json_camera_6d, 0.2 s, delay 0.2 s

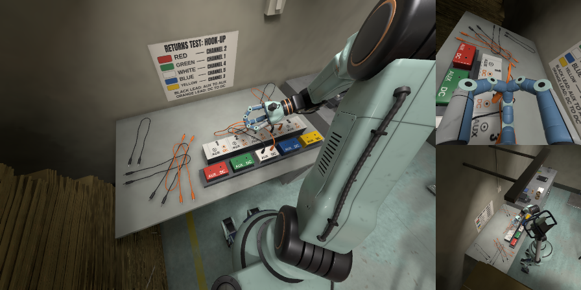R 109 -92 598, -89 29 36, -5 -83 55, 0, tips 0 -9 132, 5 0 133, -4 2 132. Base. Camera 1503, 0 -53 -85
{"arm": {"position": [0.109, -0.092, 0.598], "rotation": [-0.455, -0.470, -0.757, -0.051, -0.835, 0.549], "gripper": 0.000, "thumb": [0.000, -0.009, 0.132], "index": [0.005, 0.000, 0.133], "middle": [-0.004, 0.002, 0.132]}, "base": [0.000, 0.000, 0.000]}

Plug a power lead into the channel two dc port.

{"arm": {"position": [0.109, -0.069, 0.626], "rotation": [-0.362, -0.460, -0.810, -0.051, -0.859, 0.510], "gripper": 0.009, "thumb": [0.000, 0.002, 0.124], "index": [-0.014, -0.008, 0.117], "middle": [0.013, -0.007, 0.117]}, "base": [0.000, 0.000, 0.000]}
